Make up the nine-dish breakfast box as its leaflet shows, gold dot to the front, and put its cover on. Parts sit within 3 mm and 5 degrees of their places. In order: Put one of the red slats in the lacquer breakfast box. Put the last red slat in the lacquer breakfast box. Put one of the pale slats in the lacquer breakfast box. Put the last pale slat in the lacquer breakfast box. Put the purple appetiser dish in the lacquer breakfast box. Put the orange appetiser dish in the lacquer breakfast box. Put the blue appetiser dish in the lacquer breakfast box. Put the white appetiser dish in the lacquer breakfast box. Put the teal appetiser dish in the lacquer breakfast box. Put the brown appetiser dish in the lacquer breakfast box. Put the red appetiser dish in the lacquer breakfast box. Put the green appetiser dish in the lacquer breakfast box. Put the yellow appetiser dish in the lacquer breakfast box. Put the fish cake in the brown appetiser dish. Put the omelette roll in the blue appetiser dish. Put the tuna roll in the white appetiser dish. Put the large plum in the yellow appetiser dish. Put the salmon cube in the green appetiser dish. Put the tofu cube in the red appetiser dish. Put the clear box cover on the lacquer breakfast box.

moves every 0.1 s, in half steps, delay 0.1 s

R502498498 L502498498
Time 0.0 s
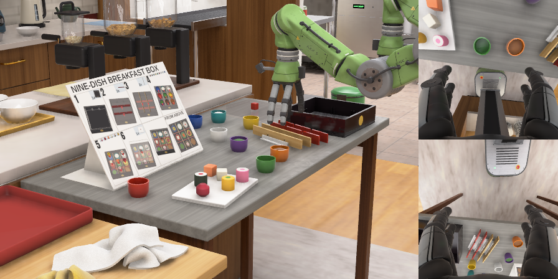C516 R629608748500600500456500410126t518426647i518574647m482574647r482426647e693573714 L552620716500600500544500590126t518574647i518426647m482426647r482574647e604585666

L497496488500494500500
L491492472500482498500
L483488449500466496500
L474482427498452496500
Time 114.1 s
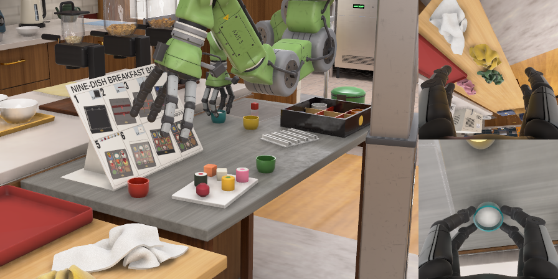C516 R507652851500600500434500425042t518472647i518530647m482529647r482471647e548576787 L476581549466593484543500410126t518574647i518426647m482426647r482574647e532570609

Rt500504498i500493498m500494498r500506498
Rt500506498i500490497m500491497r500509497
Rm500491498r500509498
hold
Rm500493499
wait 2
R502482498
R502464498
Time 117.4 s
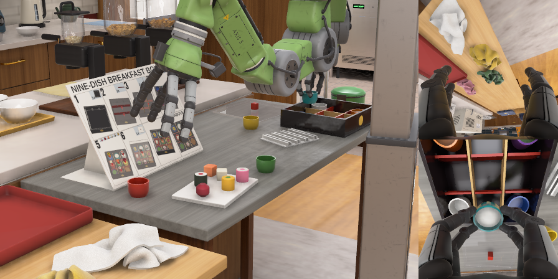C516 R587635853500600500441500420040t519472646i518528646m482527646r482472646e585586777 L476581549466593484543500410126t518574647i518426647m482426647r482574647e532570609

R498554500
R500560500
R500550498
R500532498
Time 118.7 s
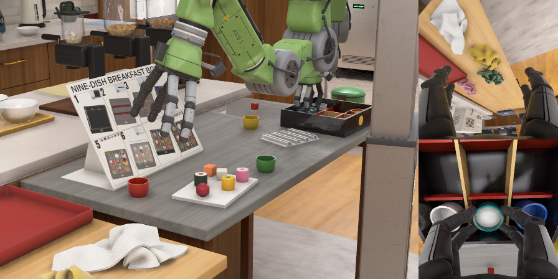C516 R587650853500600500441500419043t519471646i518530647m482529647r482471647e585590776 L477581549466593484543500410126t518574647i518426647m482426647r482574647e532570609

hold
hold
hold
R500482498
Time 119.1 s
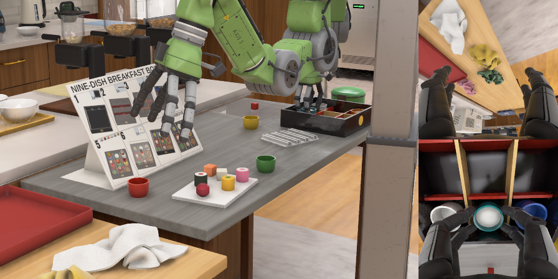C516 R587650853500600500441500419045t519470646i518531647m482530647r482470647e585590776 L477581549466593484543500410126t518574647i518426647m482426647r482574647e532570609

R500462498
R498438498500498500500i500499500m500501500
R490424495500496500500
R459430486498490500500t500499500i500499500
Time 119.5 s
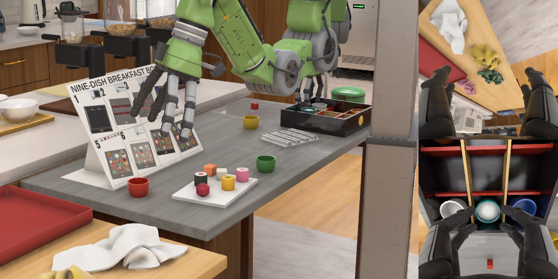C516 R587640853500600501441501419045t519470646i518531647m482530647r482470647e584589776 L477581549466593484543500410126t518574647i518426647m482426647r482574647e532570609

R423450474498482500500i500501500
R396472467498476500500i500501500r500499500
R382490462498472500500
R378498462498472500500
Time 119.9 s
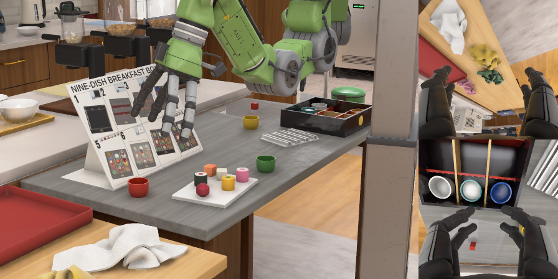C516 R569631847500600500453500412046t519469646i518531647m482531647r482469647e579587774 L477581549466593484543500410126t518574647i518426647m482426647r482574647e532570609

R380500462500472502500
R382500462500472502500
R382500460500472502500
R382498462500472502500
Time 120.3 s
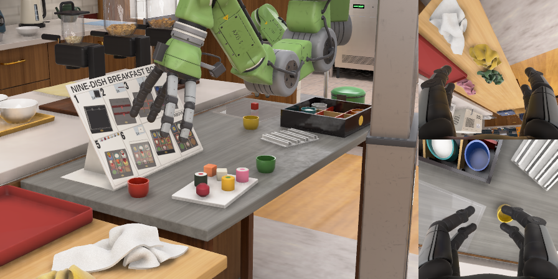C516 R540631838501600501475501403047t519469646i518531647m482531647r482469647e568588769 L476581549466593484543500410126t518574647i518426647m482426647r482574647e532570609

R380500462498472502500
R380500462498472502500
R382498462500472502500
R384498460500472502500
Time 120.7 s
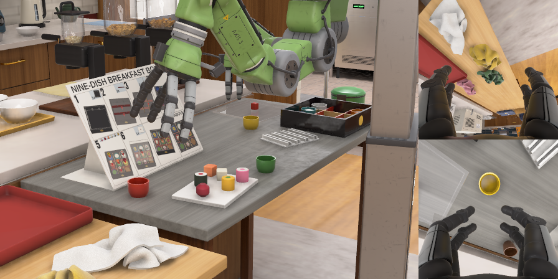C516 R517632831501600500493500400047t519469646i518531647m482531647r482469647e560586769 L476581549466593484543500410126t518574647i518426647m482426647r482574647e532570609

R382498462500470502500
R382498462500472502500
R382498462500472502500
R384500464500472502500
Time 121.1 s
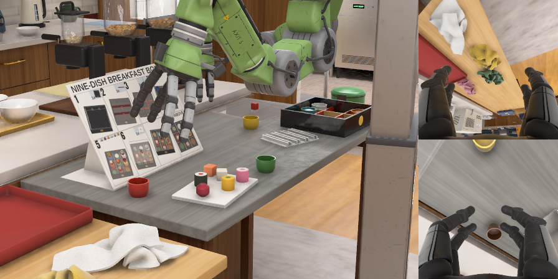C516 R488632822501600500517499401047t519469646i518531647m482531647r482469647e543580770 L476581549466593484543500410126t518574647i518426647m482426647r482574647e532570609

R390504466502474504500
R417524474502480504500
R447544483500488504500
R476548493500494502500
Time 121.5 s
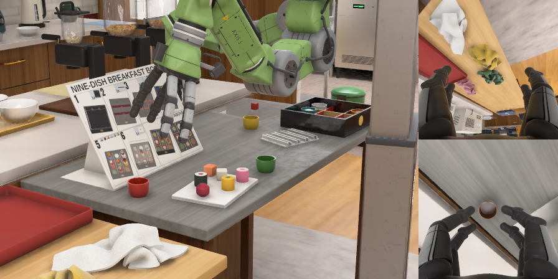C516 R471636816501600500531499405047t519469646i518531647m482531647r482469647e533575770 L476581549466593484543500410126t518574647i518426647m482426647r482574647e532570609

R496536500
R504518502
R506506502
hold
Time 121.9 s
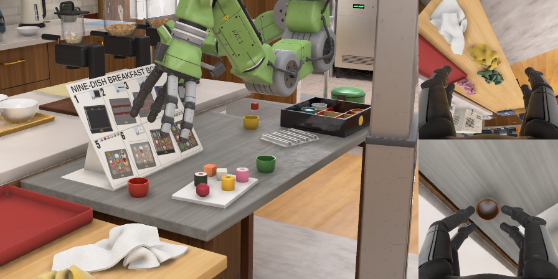C516 R468642816501600500532500405047t519469646i518531647m482531647r482469647e530574771 L476581549466593484543500410126t518574647i518426647m482426647r482574647e532570609

hold
R502510502t500497500i500503500m500503500r500497500
R502524502t500495500i500504500m500505500r500495500
R502534500i500504500r500496500
